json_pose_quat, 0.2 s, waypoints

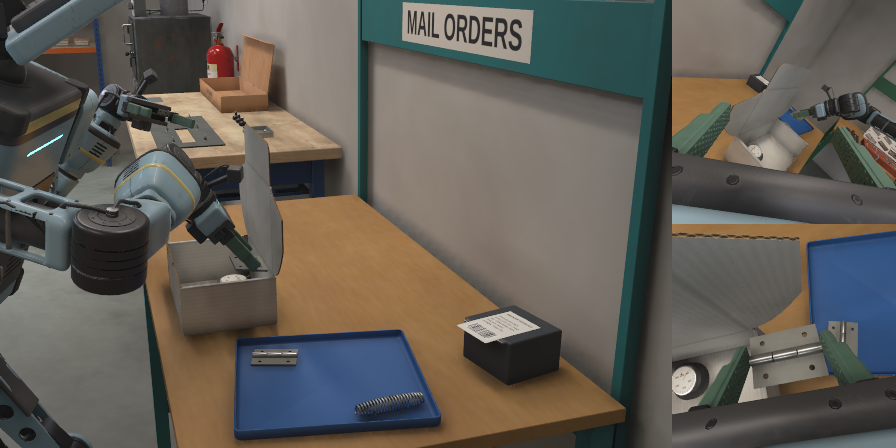R 503 -27 960, 60 17 -78, 27 -96 0, 75. L 288 413 1130, 72 -69 -7, -64 -70 32, 110. Base. Camera 652 -1312 1421, 0 95 -30, 100 -1 -1
{"right": {"position": [0.503, -0.027, 0.960], "rotation": [0.044, -0.936, -0.130, -0.325], "gripper": 0.075}, "left": {"position": [0.288, 0.413, 1.130], "rotation": [0.353, 0.714, -0.160, 0.583], "gripper": 0.110}, "base": [0.000, 0.000, 0.000]}

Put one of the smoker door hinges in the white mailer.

{"right": {"position": [0.487, 0.027, 0.960], "rotation": [0.046, -0.937, -0.139, -0.317], "gripper": 0.056}, "left": {"position": [0.287, 0.413, 1.130], "rotation": [0.354, 0.713, -0.160, 0.584]}}
